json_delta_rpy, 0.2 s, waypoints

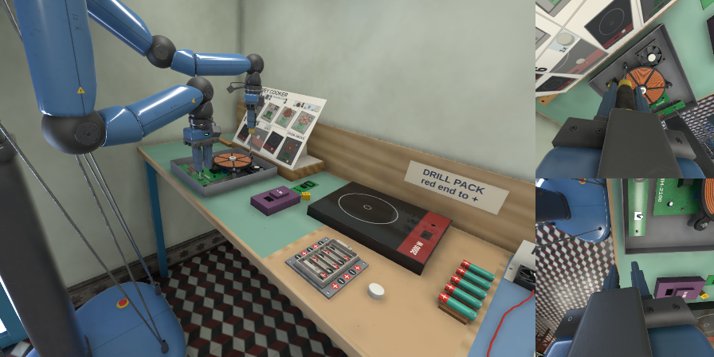R 348 -138 972, 1 0 -100, 99 15 1, 24. L 645 3 1040, 0 -1 -100, -74 -68 0, 30. Base. Camera -3 -820 1295, 61 66 -43, 76 -65 7

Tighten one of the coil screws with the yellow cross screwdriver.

{"right": {"position": {"x": 1.6, "y": -0.4, "z": -0.6}, "rotation": {"roll": 0.3, "pitch": 0.4, "yaw": 0.0}}, "left": {"position": {"x": 2.1, "y": 0.5, "z": -5.9}, "rotation": {"roll": 0.0, "pitch": 0.0, "yaw": -30.0}, "grip": 0.00}, "base": {"forward": -0.3, "left": -0.3, "turn_left": 0.0}}
